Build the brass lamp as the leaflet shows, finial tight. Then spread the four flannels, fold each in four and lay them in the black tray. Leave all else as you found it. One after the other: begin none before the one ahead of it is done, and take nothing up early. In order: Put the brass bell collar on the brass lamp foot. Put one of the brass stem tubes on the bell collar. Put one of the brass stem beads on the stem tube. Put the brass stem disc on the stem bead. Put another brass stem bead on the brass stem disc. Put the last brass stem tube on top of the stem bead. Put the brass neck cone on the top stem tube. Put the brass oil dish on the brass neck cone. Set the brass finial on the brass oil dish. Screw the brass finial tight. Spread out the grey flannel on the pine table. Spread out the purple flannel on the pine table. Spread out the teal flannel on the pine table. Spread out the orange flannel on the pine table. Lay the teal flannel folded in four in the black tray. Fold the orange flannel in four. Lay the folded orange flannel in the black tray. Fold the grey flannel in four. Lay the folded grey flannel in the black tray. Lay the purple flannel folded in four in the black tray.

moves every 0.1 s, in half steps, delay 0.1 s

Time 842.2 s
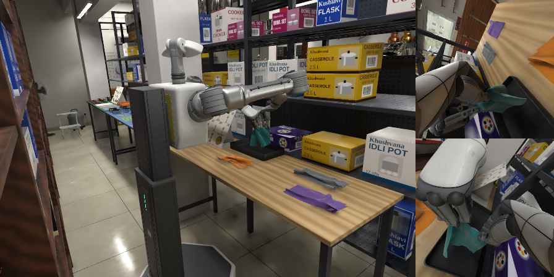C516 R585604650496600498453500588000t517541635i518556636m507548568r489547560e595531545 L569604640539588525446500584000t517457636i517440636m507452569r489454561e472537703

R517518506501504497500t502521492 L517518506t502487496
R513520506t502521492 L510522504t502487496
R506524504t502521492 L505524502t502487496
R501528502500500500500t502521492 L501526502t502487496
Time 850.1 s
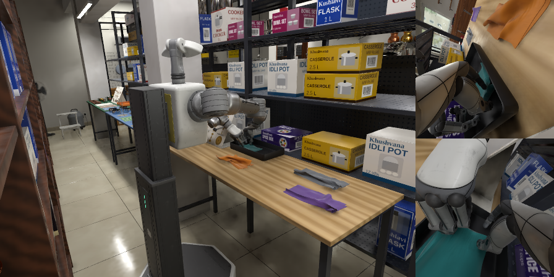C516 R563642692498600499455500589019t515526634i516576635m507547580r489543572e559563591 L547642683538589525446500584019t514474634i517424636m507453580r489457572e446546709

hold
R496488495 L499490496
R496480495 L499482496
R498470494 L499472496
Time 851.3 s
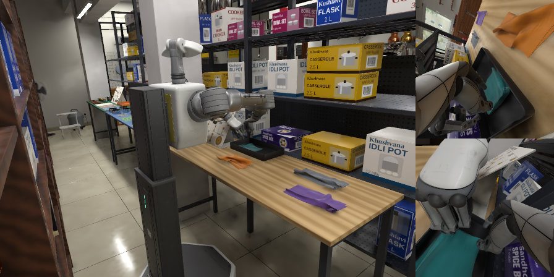C516 R564627689498600499455500589019t515526634i516576635m507547580r489543572e570550584 L548627679538589525446500584019t514474634i517424636m507453580r489457572e446533708

R500480485 L501482487
L501490491
hold
R499498496
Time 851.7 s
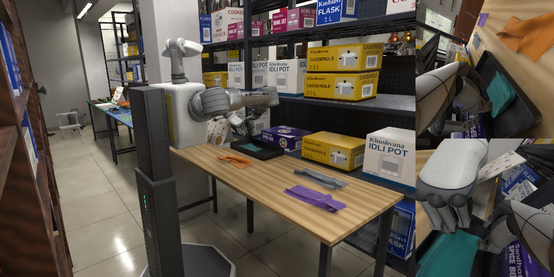C516 R564624687498600499455500589019t515526634i516576635m507547580r489543572e572548582 L549624677538589525446500584019t514474634i517424636m507453580r489457572e446532708

hold
hold
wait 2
R499498498
hold
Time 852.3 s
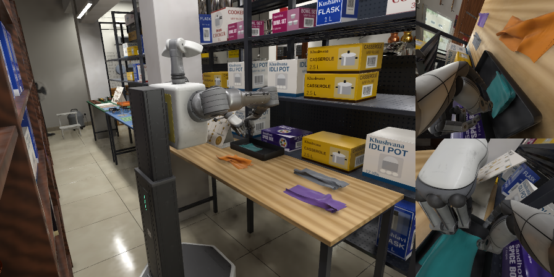C516 R564624687498600499455500589019t515526634i516576635m507547580r489543572e572548582 L549624677538589525446500584019t514474634i517424636m507453580r489457572e446532708

hold
hold
B496501500
B486503500
L496496495500500500500 B472506500
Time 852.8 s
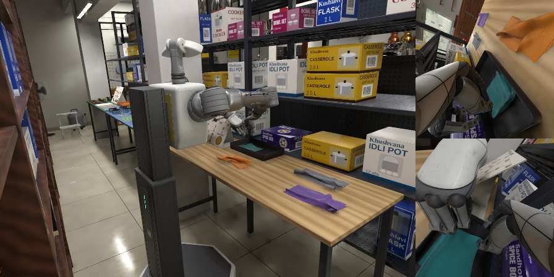C516 R564624687498600499455500589019t515526634i516576635m507547580r489543572e570548581 L548624677538589525446500584019t514474634i517424636m507453580r489457572e443532707

B458508501
R491490493 B449510501
B445511501
B445512501
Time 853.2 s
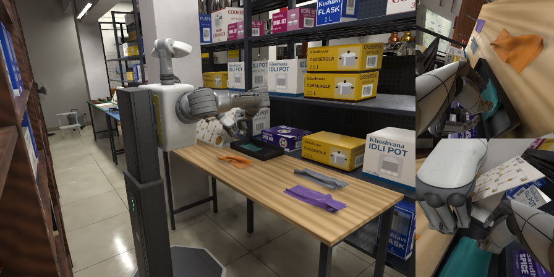C516 R545623680498600499454500589019t515526634i516576635m507547580r489543572e550548574 L529623670538589525445500584019t514474634i517424636m507453580r489457572e423532699

B451510501
B461508500
B473505500
B488503500
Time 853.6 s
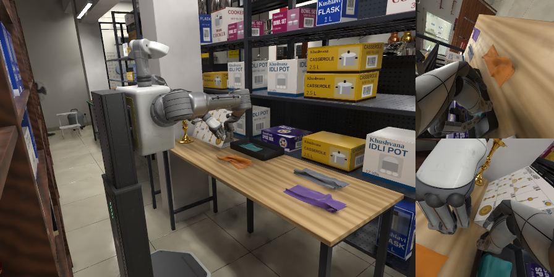C516 R525623673498600499454500589019t515526634i516576635m507547580r489543572e532549568 L510623662538589525445500584019t514474634i517424636m507453580r489457572e407532693

hold
hold
hold
hold
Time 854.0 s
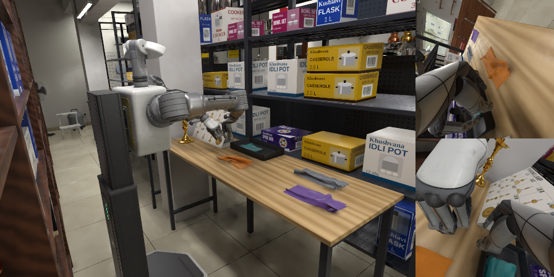C516 R525624673498600499454500589019t515526634i516576635m507547580r489543572e532549568 L510624663538589525445500584019t514474634i517424636m507453580r489457572e406532693

hold
hold
hold
hold
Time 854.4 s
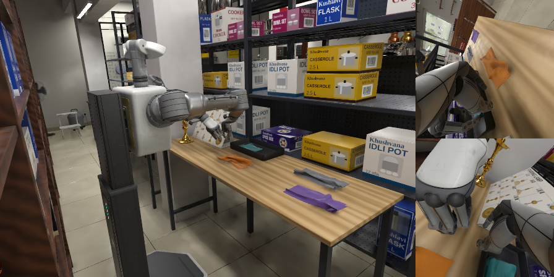C516 R524623672498600499454500589019t515526634i516576635m507547580r489543572e532549567 L508623662538589525445500584019t514474634i517424636m507453580r489457572e406532693

hold
R505496481500506500500t500497500i500502500 L498496494499494503500
R514494464500512500500t499494500i500505500 L498494490495484504500
R525490445501518502500t499492500i500507500 L501492487492476507500
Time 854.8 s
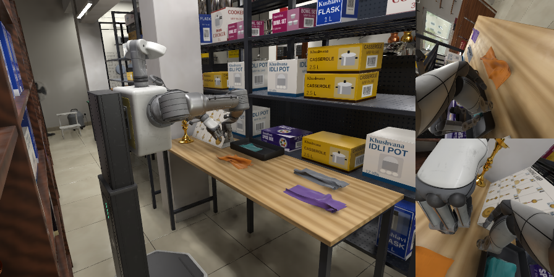C516 R526624670498600499457500590021t514525634i517577635m507547580r489543572e536546564 L509623662536590525442500582019t514474634i517424636m507453580r489457572e405534693

R532490434500522504500e548458447 L501490487489470511500
R534492428500524504500 L500490485489468511500
R531492427499526503500 L499490487489468511500
R531494427499526503500 L499492487488468509500
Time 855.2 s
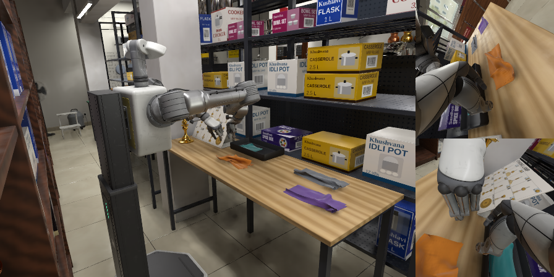C516 R533622657496600499473499596031t513518634i516583635m507547580r489543572e545534551 L508622660523594525426501567019t514474634i517424636m507453580r489457572e404538693

R530494430500526504500 L499494486488466507500
R526498436500528504500 L500496483489466504500
R520502441498530505500 L500498483488468503500
R513508445500532504500 L498502484487468501500
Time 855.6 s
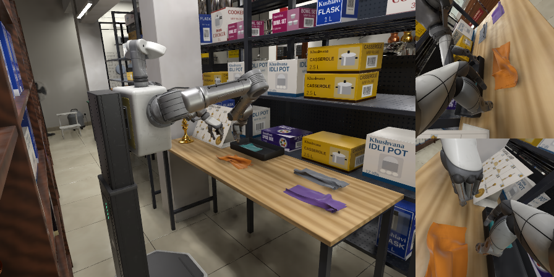C516 R539621643494600500493499600031t513518634i516583635m507547580r489543572e551528539 L508621657512597520411502546019t514474634i517424636m507453580r489457572e404544693

R509508451501534502500 L498502484487466501500
R508510456501536502500 L498502484487466501500
R507510458501536504500 L498502484488466498500
R507510458501536504500 L498502484488466498500
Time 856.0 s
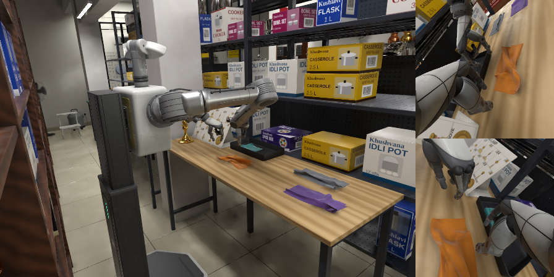C516 R541624633492600502520499598031t513518634i516583635m507547580r489543572e557541524 L508622653508599512402505521019t514474634i517424636m507453580r489457572e403552693

R507510458501534502500e509538462 L498502484487466501500
R509512458501534502500e506532465 L497502482487466501500
R509512458501534502500e505530468 L495504483489466500500
R508510456501536502500e503528471 L498502484488466498500
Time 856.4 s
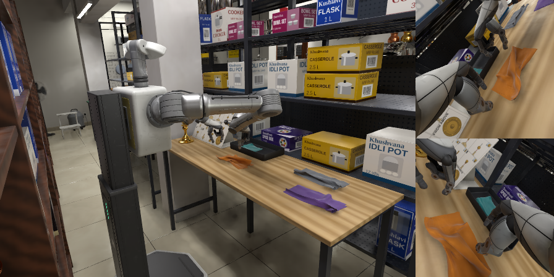C516 R543626624491599506545499589031t513518634i516583635m507547580r489543572e559548515 L507623650505600504400506494019t514474634i517424636m507453580r489457572e404558692

R506510457501536502500 L496504484487468501500e513526495
R507508458501534502500 L496502484487468501500e517522493
R507512458501534502500 L498504484489466500500e516524496
R507512458501534502500 L498502484489466500500
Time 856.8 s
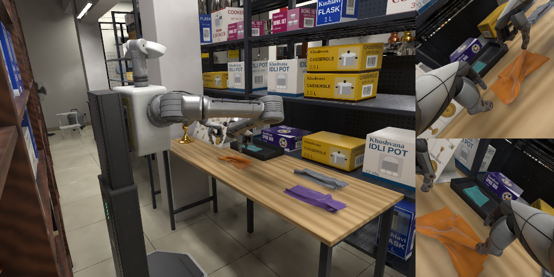C516 R545628615491599509568499574031t513518634i516583635m507547580r489543572e559554509 L506624647505600496405504468019t514474634i517424636m507453580r489457572e407564691

R506510461501532502500 L496502484489468500500
R504508466498528501500 L495502487491474499500
R503504475500520500500 L497500488494482500500
R501502487500510500500 L498500494496490501500
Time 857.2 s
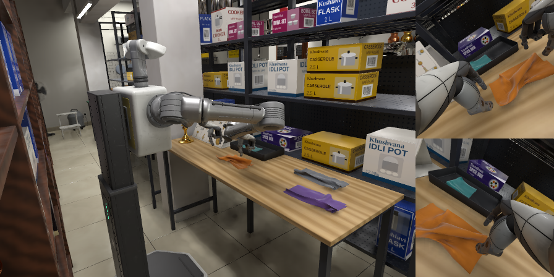C516 R547631608492599512583500556031t513518634i516583635m507547580r489543572e559558505 L506625643508599489414501448019t514474634i517424636m507453580r489457572e409569690

hold
hold
L499498498
hold
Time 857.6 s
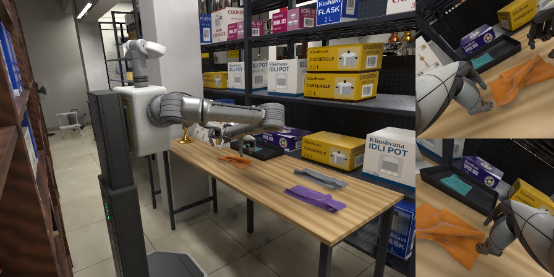C516 R547631607493599512584500554031t513518634i516583635m507547580r489543572e559558505 L506625643507599488416500446019t514474634i517424636m507453580r489457572e410569690

hold
R497500499
R498500501
hold
hold
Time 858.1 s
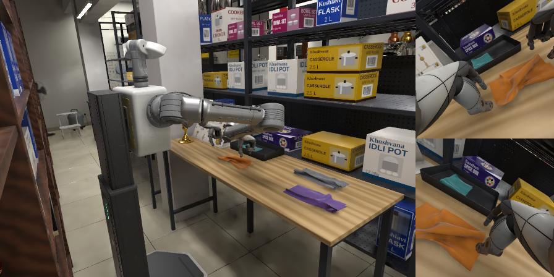C516 R547631607493599512584500554031t513518634i516583635m507547580r489543572e559558506 L506625643507599488416500446019t514474634i517424636m507453580r489457572e410569690

hold
R498504501t501504500i500497500
R499510503t501505500i500496500
R498514505497500499500t500502500i500499500
R498518507t500506499i500495499m500500499r500501499
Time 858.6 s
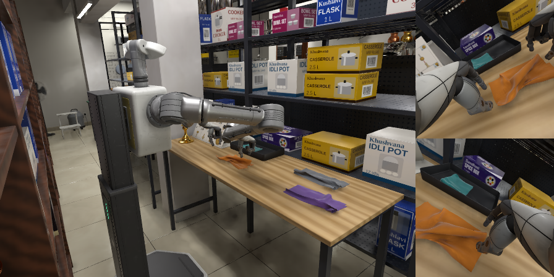C516 R547633608493599511584500554026t514522634i517580635m507547580r489543572e559560507 L506625643507599488416500446019t514474634i517424636m507453580r489457572e410569690

R497522508499500498500t500500501i500499500m500500501
R498524505499500498500t500501500i500498500m500500501e495516515
R499524503499500498500t500507499i500492499m500500498r500500498e495512515
R497522503499500498500t500501500i499500500m499500500r500500501
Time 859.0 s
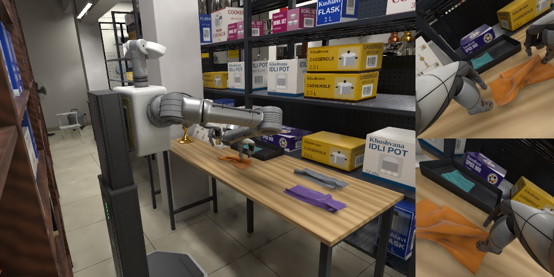C516 R547639610494599510584500554022t514524634i517577635m507547580r489544570e558563510 L506625643507599488416500446019t514474634i517424636m507453580r489457572e410569690

R499522503499500498500t500498500m500500501
R500522500i500504501m500500501
R498522501
R497522499
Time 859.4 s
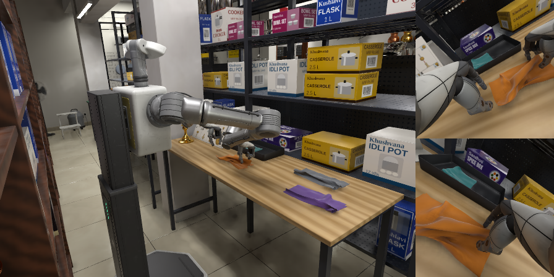C516 R547644611495599509584499554024t514523634i516579635m507547580r489544572e557567511 L506625643507599488416500446019t514474634i517424636m507453580r489457572e410569690

R499518498
R499512498
R499506498
Rt500501500
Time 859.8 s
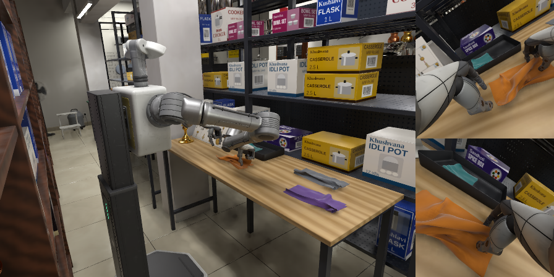C516 R547646611495599509584499554024t514522634i517579635m507547580r489544572e556569511 L506625643507599489416500446019t514474634i517424636m507453580r489457572e410569690

hold
Rt500501501
Rt500499501i500503500
R502506499t499495501i499507500
R503508501t498490500i499510500
R504508500t498485500i500510500
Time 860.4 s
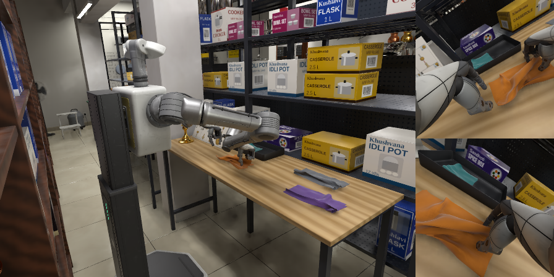C516 R547646611494599509584500554029t514520634i516583636m507547580r489544572e556568512 L506625643507599488416500446019t514474634i517424636m507453580r489457572e410569689

R504508500t497481499i500510500
R502506499501500497500t496477498i500510500
R502506499t496476497i500511500
R504506499t497478496i501512500e500500504
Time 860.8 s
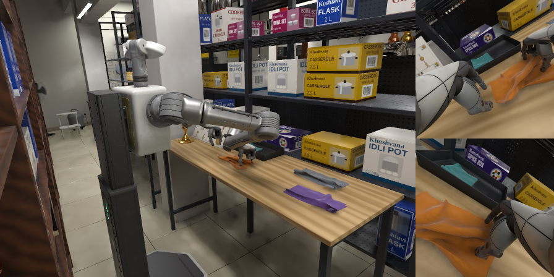C516 R548646612495599509584500554054t511501633i516596636m507547580r489544572e556569512 L506625643507599488416500446019t514474634i517424636m507453580r489457572e410569690

R504504499t498481496i501514499
R504502500t498487496i501515497
R505502502t499492496i500512496
R505500502t501506503
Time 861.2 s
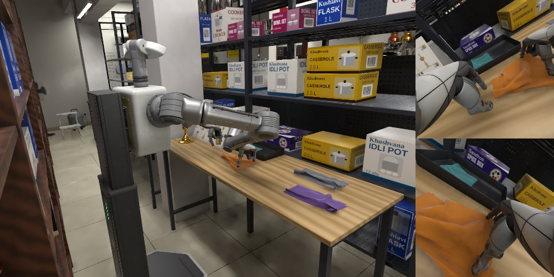C516 R549647612495599510584499554086t507478628i517614634m507547580r489544572e556568513 L506625643507599488416500446019t514474634i517424636m507453580r489457572e410569690

R503498503t501511505
R503498501t501512505
R504498500t501508503i500503498
R507500502t501507502i500499500
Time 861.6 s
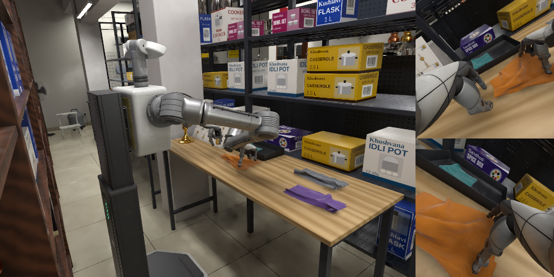C516 R550647613495599510584499554079t508485631i517615633m507547580r489544572e556568513 L506625643507599488416500446019t514474634i517424636m507453580r489457572e410569690

R505502502t501507502i500498500
R505502502501500497500
R504502500t501506502
R504502500t501506502
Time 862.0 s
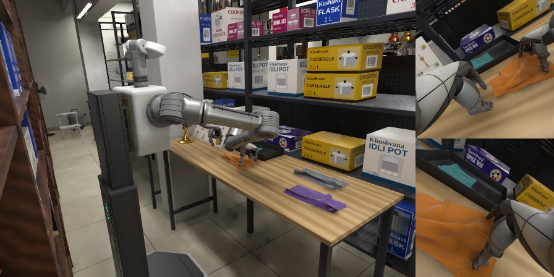C516 R552647614495599509584499555074t509488632i516609635m507547580r489544572e556568514 L506625643507599488416500446019t514474634i517424636m507453580r489457572e410569690

R505502502t501506502i500505498
R505504502t501506502i500506498
R504504500t501506502i500507498
R506502500i500507498
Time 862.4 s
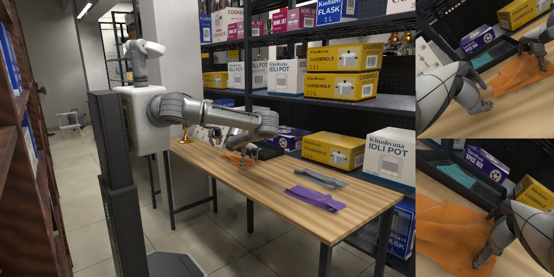C516 R553647615495599509584499555074t509489633i517610635m507547580r489544572e556567514 L506625643507599488416500446019t514474634i517424636m507453580r489457572e410569690

R506502500t501507502i500503499
R504504500i500499501
hold
hold
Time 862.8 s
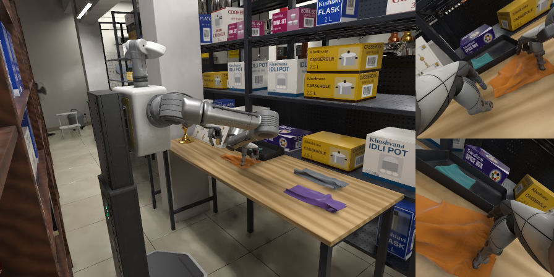C516 R554647615495599509584499555074t509489633i517613634m507547580r489544572e556567515 L506625643507599488416500446019t514474634i517424636m507453580r489457572e410569690

hold
hold
hold
hold
hold
hold
hold
hold
Rt501507502
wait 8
Rt501506501
hold
hold
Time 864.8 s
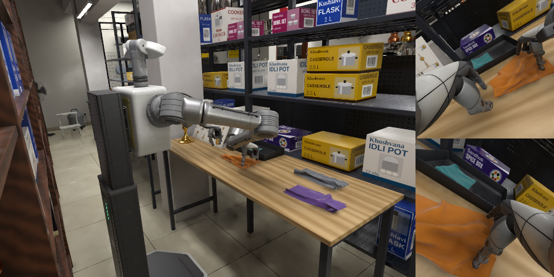C516 R554647615495599509584499555073t509490633i517613634m507547580r489544572e556567515 L506625643507599488416500446019t514474634i517424636m507453580r489457572e410569690

hold
hold
Rt501505501
Rt501503500
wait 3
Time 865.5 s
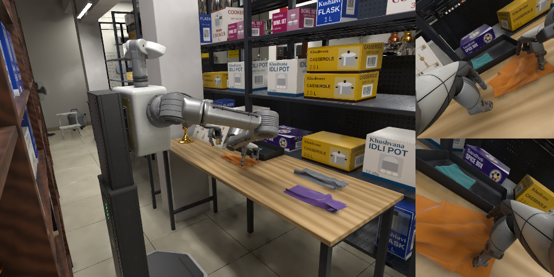C516 R554647615495599509584499555072t509492632i517613634m507547580r489544572e556567515 L506625643507599488416500446019t514474634i517424636m507453580r489457572e410569690

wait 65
R500502496
R500494496
R499486498
R499474498t500500501
R499466496t500497500e506476500
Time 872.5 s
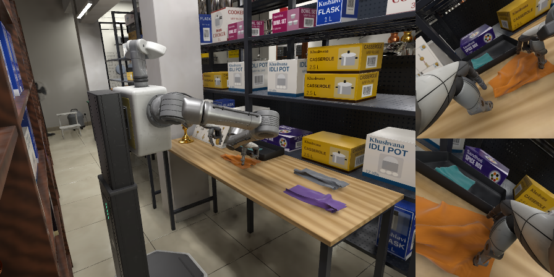C516 R554644615496599510584498554070t509493633i517613634m507547580r489544572e556566514 L506625643507599488416500446019t514474634i517424636m507453580r489457572e410569690

R497470497
R499478498t500497500
R499488498
hold
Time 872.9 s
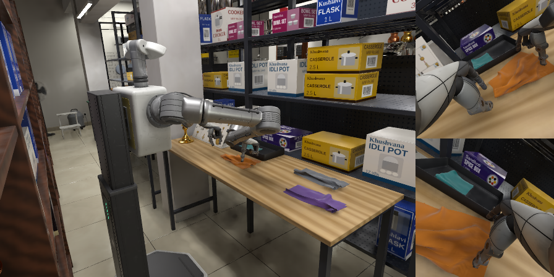C516 R554639615496599510584498554074t509490633i517613634m507547580r489544572e557563514 L506625643507599488416500446019t514474634i517424636m507453580r489457572e410569690

R499498498
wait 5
R499498496t501505501i500491502
R496498495t502509501i500488502
R495496493t502511501i500486501
R494496491t502511500i500489500
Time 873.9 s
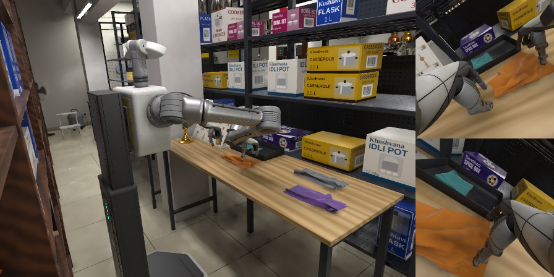C516 R553639615496599510584498554062t510497634i517603636m507547580r489544572e557562513 L506625643507599488416500446019t514474634i517424636m507453580r489457572e410569690

R494496491t502510500i500490500
R494498491t502510500i500490500
R494498491t502510500i500489500
R494496491t502510500i500489500
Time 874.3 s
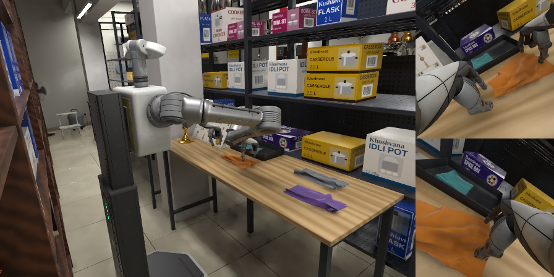C516 R552639613496599510584498554043t512509634i517589636m507547580r489544572e558562512 L506625643507599488416500446019t514474634i517424636m507453580r489457572e410569690

R494496491t502510500i500489500
R494496491t502509500i500495500
R494496491t501508500i499495500
R494496491t499497500
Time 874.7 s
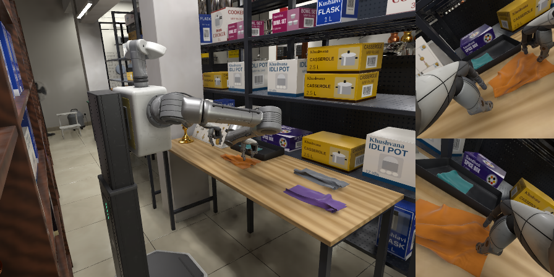C516 R551638612496599510584498554025t514521634i517578636m507547580r489544572e558562511 L506625643507599488416500446019t514474634i517424636m507453580r489457572e410569690

R494498491t499501499i500491498m500500499r500500499
R494498491t500501500i500498500m500500501r500499500
R494498491t501505500m500500501
hold
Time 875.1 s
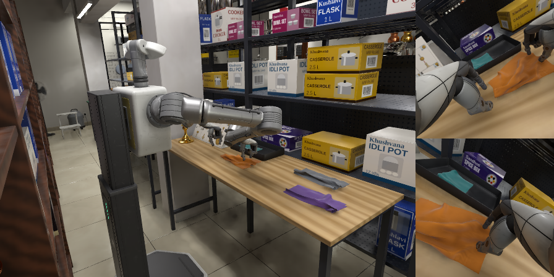C516 R550638610496599510584498554021t514523634i516573635m507547580r489543571e558562510 L506625643507599488416500446019t514474634i517424636m507453580r489457572e410569690

R497498497t500504499i500496499m500500499r500500499
Rt500502500i500501500m500501500r500501500
Ri500501500
Rm500500501
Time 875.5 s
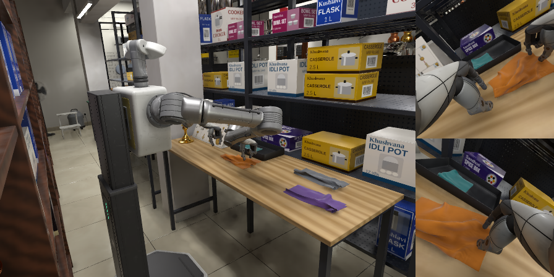C516 R550638610496599510584498554018t515526634i516574635m507547580r489543571e558562509 L506625643507599488416500446019t514474634i517424636m507453580r489457572e410569690

hold
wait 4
R499500498 L503502497t500503500i500497500
R499502496 L507506495t499506500i500494500
R500506496 L511512496502500499500t499507500i500493500
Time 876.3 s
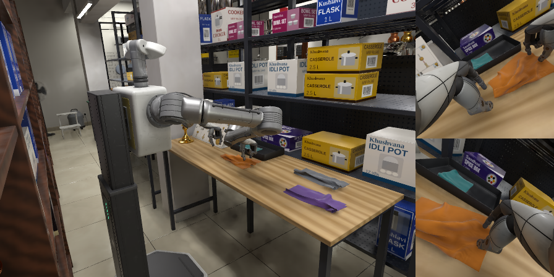C516 R550638610496599510584498554018t515526634i516575636m507547580r489544572e558563509 L507626643507599488416500446023t514477634i517422636m507453580r489457572e411570689

R500508496 L513516495
R500508496 L515516494502500499500
R500508496 L515516494503500501500
R500508496e500498504 L515516494503500501500t500501500
